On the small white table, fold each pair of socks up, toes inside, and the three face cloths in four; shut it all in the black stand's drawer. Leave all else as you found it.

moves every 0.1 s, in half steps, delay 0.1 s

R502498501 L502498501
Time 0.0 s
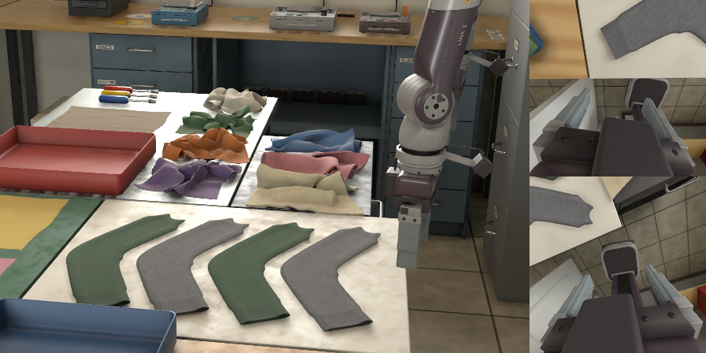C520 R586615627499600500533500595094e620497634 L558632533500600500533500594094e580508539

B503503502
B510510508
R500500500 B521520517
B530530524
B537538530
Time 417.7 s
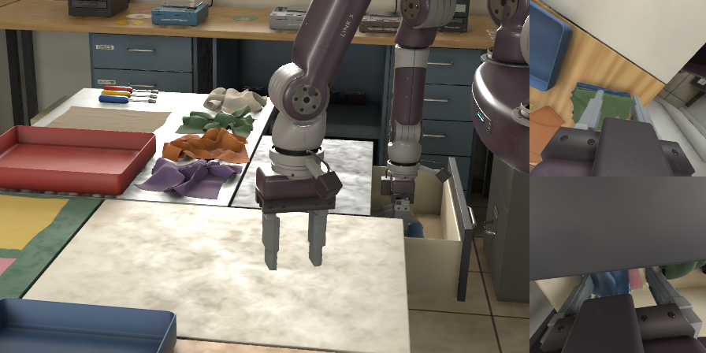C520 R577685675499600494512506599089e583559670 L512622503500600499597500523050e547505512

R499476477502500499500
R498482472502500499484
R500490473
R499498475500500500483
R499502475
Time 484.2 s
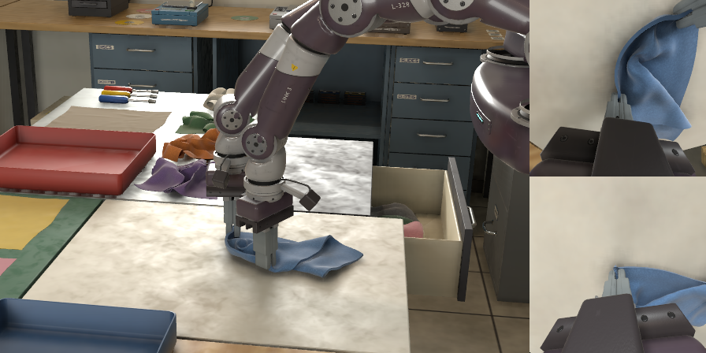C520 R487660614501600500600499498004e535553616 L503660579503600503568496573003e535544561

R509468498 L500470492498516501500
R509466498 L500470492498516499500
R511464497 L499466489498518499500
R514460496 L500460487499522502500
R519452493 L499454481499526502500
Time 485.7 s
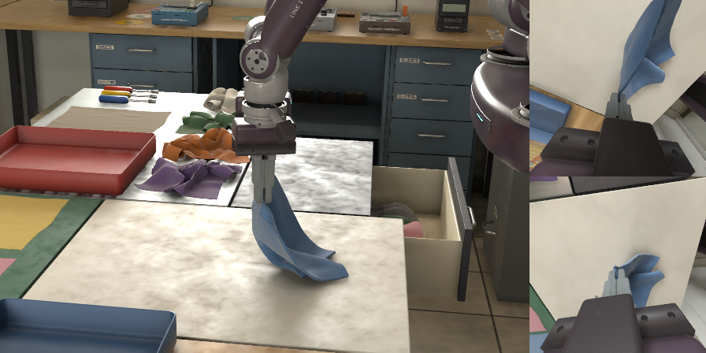C520 R501623609500600500600500493004e545513613 L501623565500600500599500516003e542512550

R519450491 L505450483500518500500
R519450493 L505450483498516499500
R521450494501502498500 L507452483498516499500
R521450494501504498500 L509452484498516499500
R518452495 L509452484498516499500
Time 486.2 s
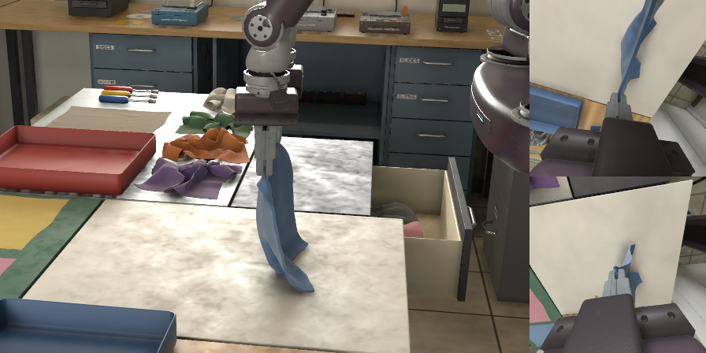C520 R506610607499600500600501491004e552502612 L502610561499600500600501500003e547502546

R518452495501502498500 L509452484498514499500
R518452495501502498500 L509452484498512499500
R518452497501504498500 L511452484498510499500
R517456499 L511458484498508499500
R513472500 L508474488
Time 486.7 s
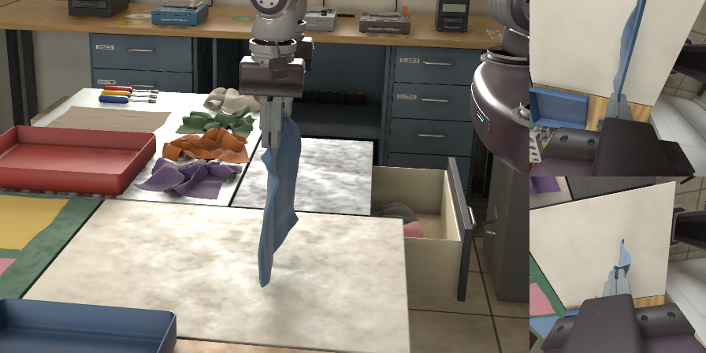C520 R510597604499600499599500488004e560494612 L504598558499600501599501489003e553494542

hold
hold
L499500496
hold
hold
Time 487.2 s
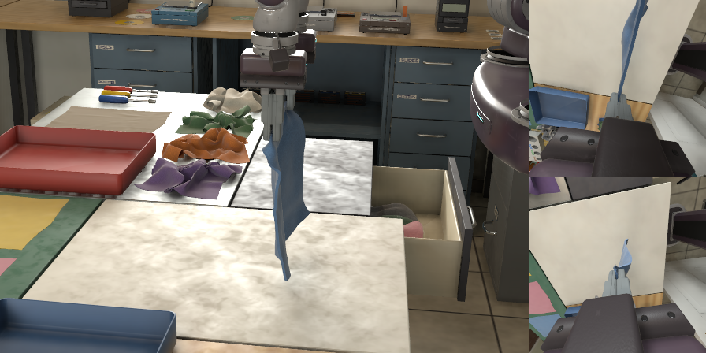C520 R510595604500600499599500488004e562492612 L505596557500600501599500488003e555492541

hold
hold
R502500507
hold
hold
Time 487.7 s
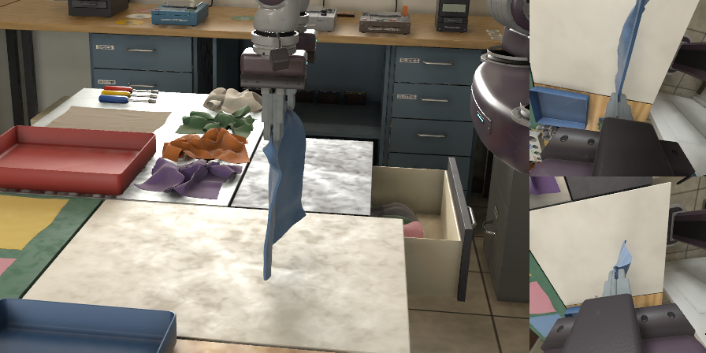C520 R510595604500600499599500488004e562492612 L505596557500600501599500488003e555492541

hold
hold
hold
hold
hold
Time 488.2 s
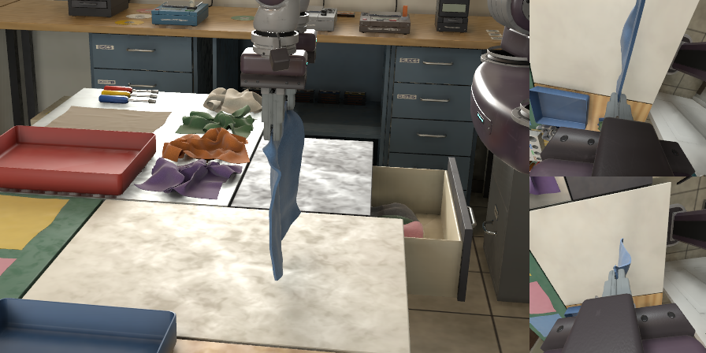C520 R511595604500600499599500488004e562492612 L505596557500600501599500488003e555492541

hold
hold
hold
hold
hold
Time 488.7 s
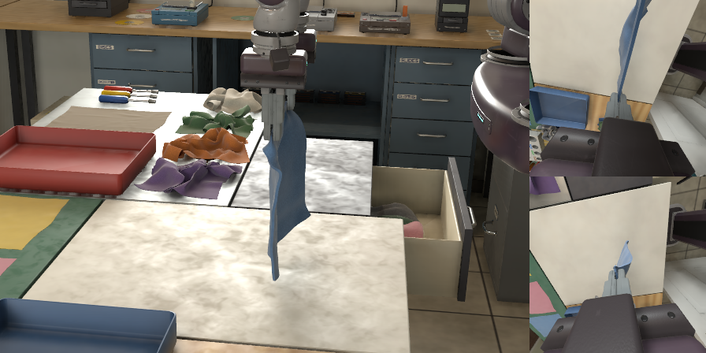C520 R511595604500600499599500488004e562492612 L505596557500600501599500488003e555492541

hold
hold
hold
hold
hold
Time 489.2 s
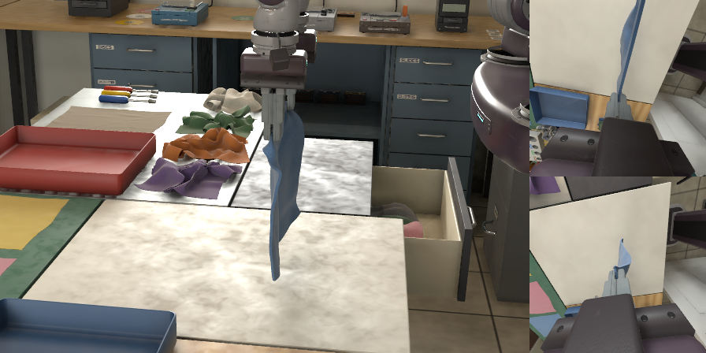C520 R510595604500600499599500488004e562492612 L505596557500600501599500488003e555492541

hold
hold
hold
hold
hold
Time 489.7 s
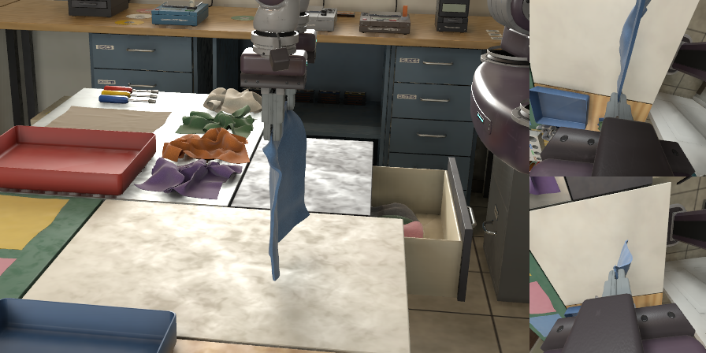C520 R510595604500600499599500488004e562492612 L505596557500600501599500488003e555492541

hold
hold
hold
hold
hold
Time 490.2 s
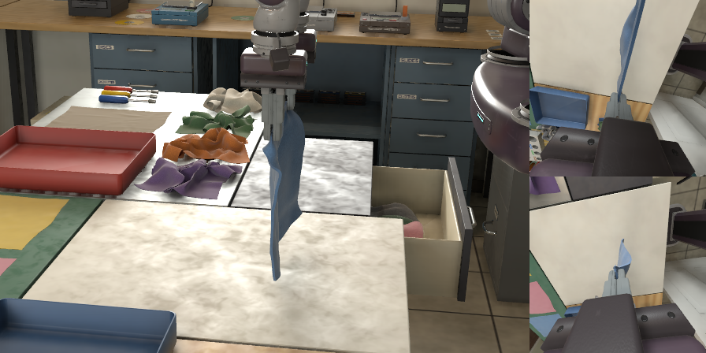C520 R510595604500600499599500488004e562492612 L505596557500600501599500488003e555492541

hold
hold
hold
hold
hold
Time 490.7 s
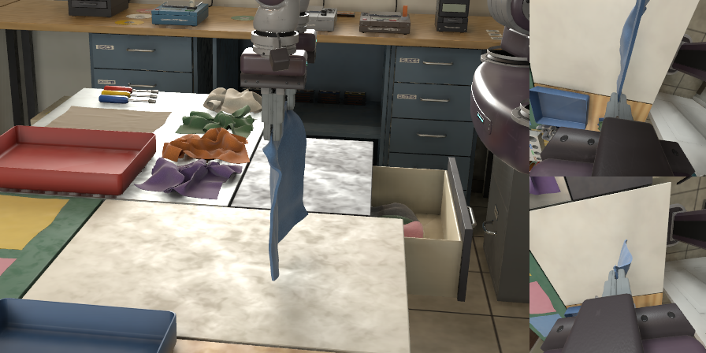C520 R510595604500600499599500488004e562492612 L505596557500600501599500488003e555492541

hold
hold
hold
hold
hold
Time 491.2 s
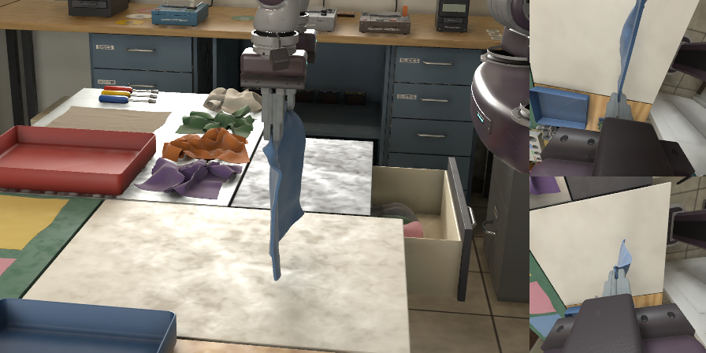C520 R510595604500600499599500488004e562492612 L505596557500600501599500488003e555492541

hold
R518500503 L517500492
R531500501 L533500493
R538502499 L540500493
R537504501 L537502494
R531504501 L533502495
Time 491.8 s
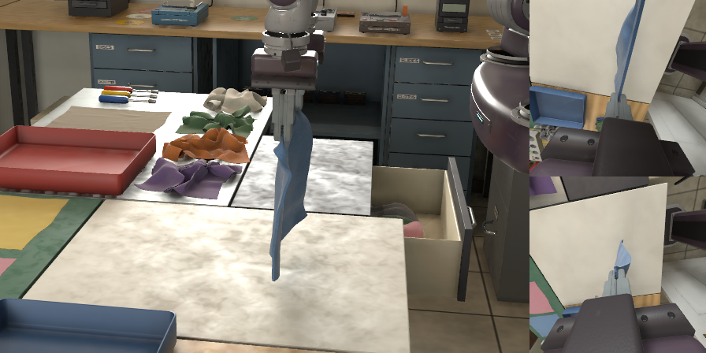C520 R515596603500600499599500488004e564490611 L510596557499600501599501488003e558490541

R527504500 L529504494
R523506499 L526504495
R521508500 L522504496
R518508501 L520504495
R516508501 L516506496
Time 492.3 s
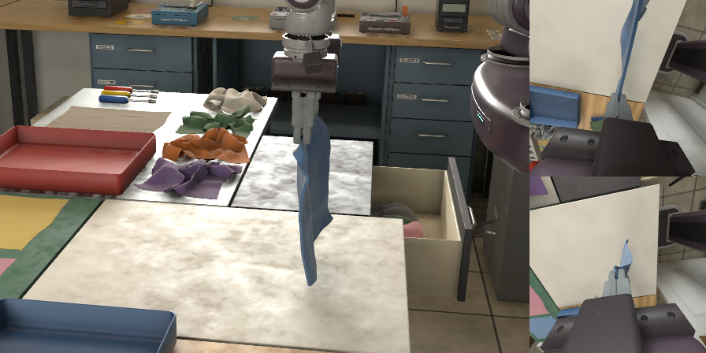C520 R521597602500600499599500488004e567488611 L517597556500600500599500488003e562488541

R512508501 L511506497
R508510502 L507508498
R503514503 L504512499
R501518502 L502516499
R499524504 L498520499
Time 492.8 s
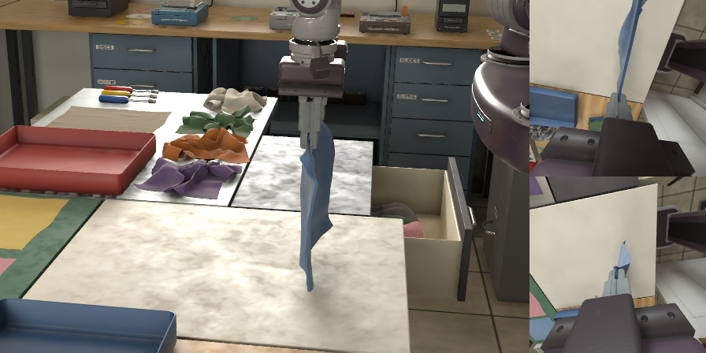C520 R524600602500600499599500488004e566489610 L519599556500600500599500488003e562488541

R497528503 L496526499
R495530503 L496530499
R495528503 L494530498
R491528503 L487528500
R484528506 L483528501
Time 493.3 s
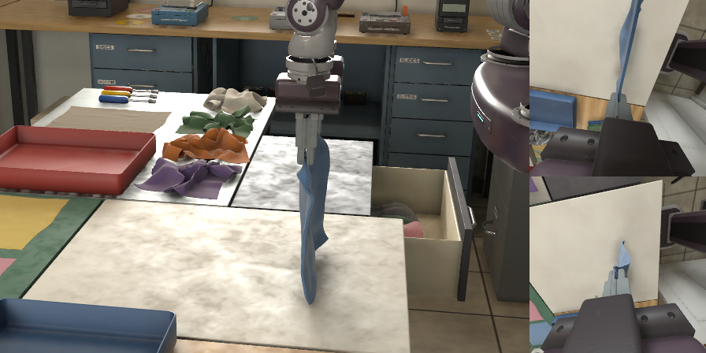C520 R522607602500600499599500488004e562493609 L517605556500600500599500488003e557492542

R475528507 L474528503
R467528507 L465530504
R462528508 L457530504
R458528508 L453530503
R456528508 L453530505
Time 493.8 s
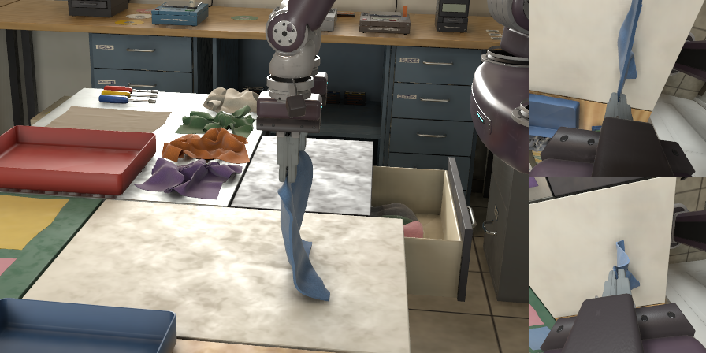C520 R515614603501600499599499488004e555500609 L510613557500600500599500488003e550500544

R458530508 L455530505
R458530508501500502500 L455532505
R458530508 L455532505
R456532508501500502500 L451534504
R454534507 L449534504501500504500
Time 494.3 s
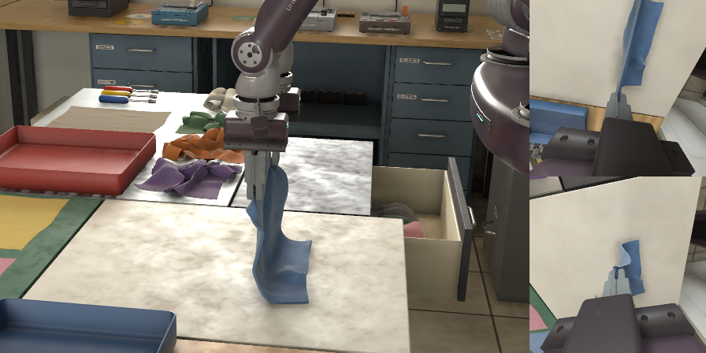C520 R503622604500600499599500488004e547511610 L497621558500600500599500488003e541511546

R452534507501500504500 L448534506
R454532507 L450532506498500506500
R458532508501502504500 L455532505498500506500
R460530509501502504500 L457530504500500506500
R462528508500500506500 L459528505
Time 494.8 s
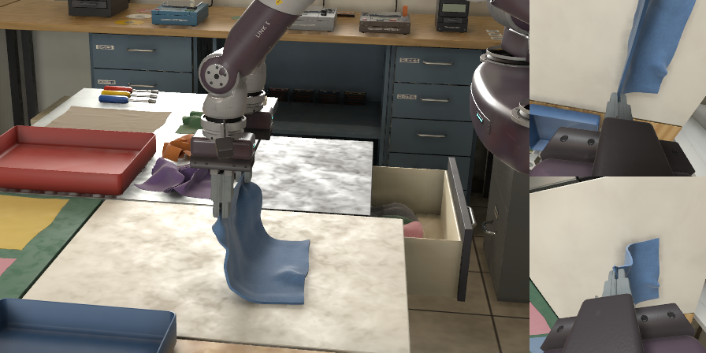C520 R491630605498600500599502488004e541523611 L484630560498600500599502488003e533524547

R467526505 L463528504501500504500
R467526505503500505500 L466528502500500506500
R469524506 L468526503
R473524507501500504500 L470524504500500506500
R473522507500500506500 L472524502
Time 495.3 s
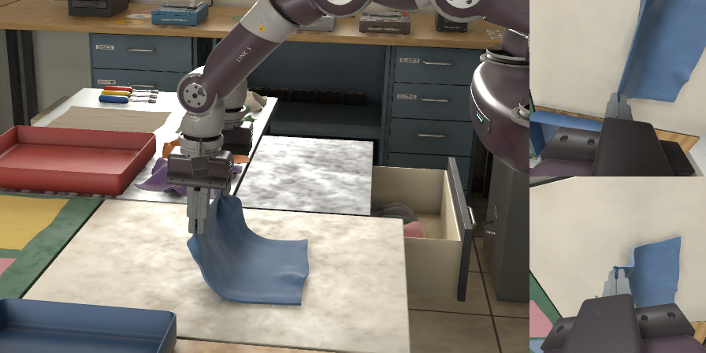C520 R482637607495600500599505488004e537535611 L474637561495600501599505488003e529535547

R476522505500502506500 L474522503500500506500
R480520505501502504500 L479520502
R488512505 L485512500
R497504503501500502500
hold
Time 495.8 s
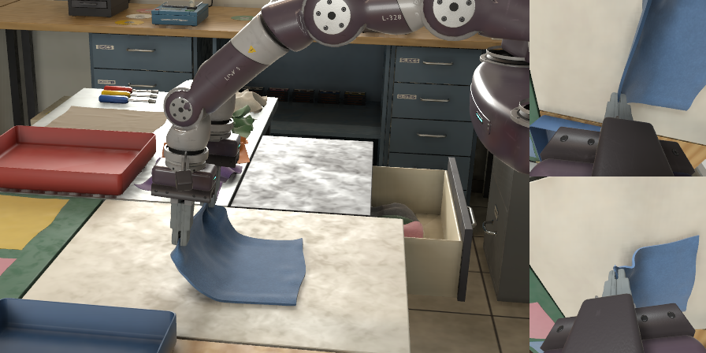C520 R475642607492600500599508488004e536544612 L468643562493600501599507487003e527545547

hold
hold
L502500501
R505496504 L504498499499500502500
R514488502501500502500 L515490498499500504500
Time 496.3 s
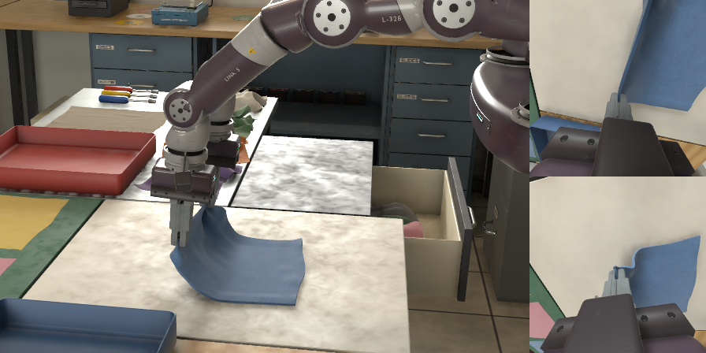C520 R475642607492600501599508488004e536544612 L468643562492600501599508487003e527545547

R521482500501500504500 L526480497
R525480499501500504500 L530480496499498504500
R527482502 L532484497501498504500
R527486502501500502500 L532488497
R527490500 L532490497499500502500
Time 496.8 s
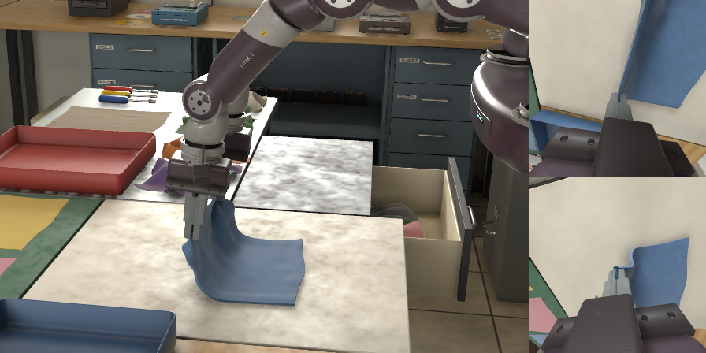C520 R480638607489599501599511488004e538535611 L474639561488599502599512488003e530535547

R530494498 L533492495
R532496499 L535496496
R532500499 L537500496
R533502501 L537504496
R534506499 L537506496
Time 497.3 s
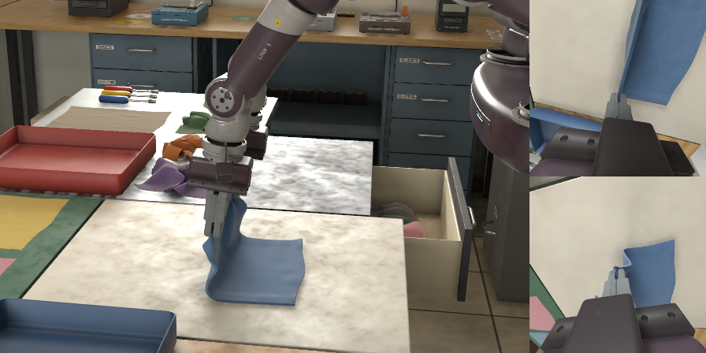C520 R488638606488599501599512488004e540528611 L482638561488599502599512488003e533528547

R535510500 L538510497
R537514501 L539514495
R538516499 L539516495
R538516499501500498500 L539518495499500498500
R537518501 L539518495
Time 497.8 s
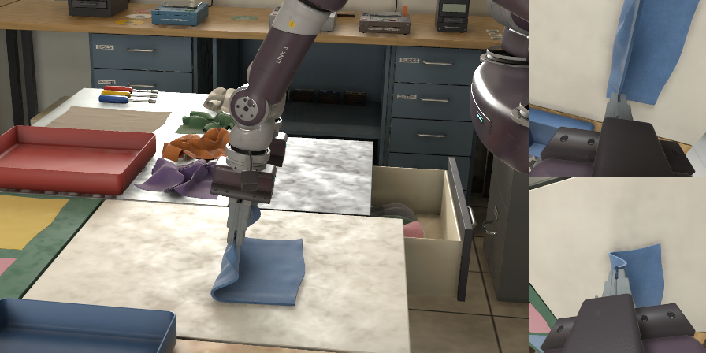C520 R496641606488599501599512488004e541526610 L492641560488599502599512488003e535526548

R535520500 L538520497
R534520499501502498500 L537520496
R534520499 L537520494499500498500
R534520499501500498500 L537522494
R534524499499500496500 L535524494499500498500
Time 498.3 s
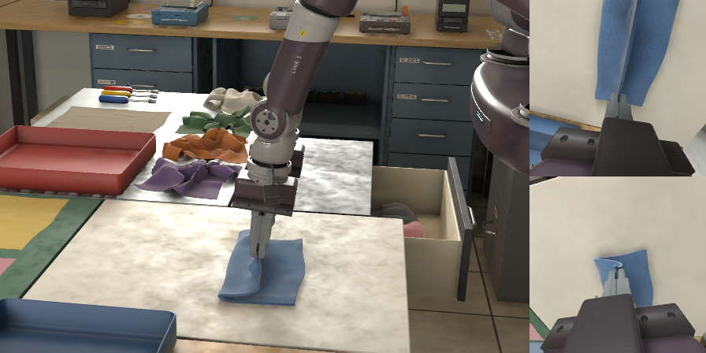C520 R505646605490599501599510488004e542527609 L501646559490600501599510488003e536526549

R534526499499500496500 L533526495499500496500
R532526499499500496500 L535528496497500495500
R532528499500500494500 L535528496497500495500
R532530499500500494500 L533530493498500493500
R527528500500500494500 L531528494
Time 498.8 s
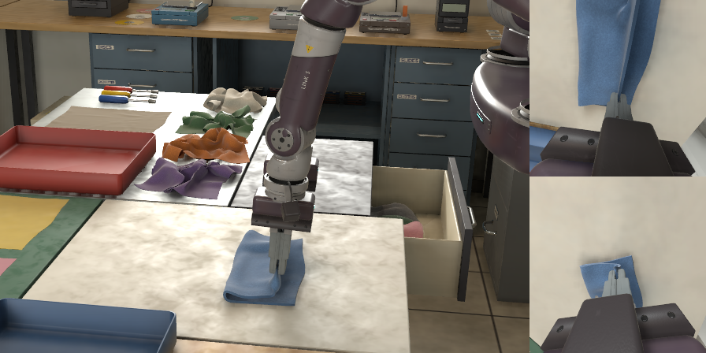C520 R512653604494600500599505488004e541531608 L509653558494600501599506488003e536530550

L520516495
R508504502
L502500499
hold
R501500502502500501510 L502500499501500498510
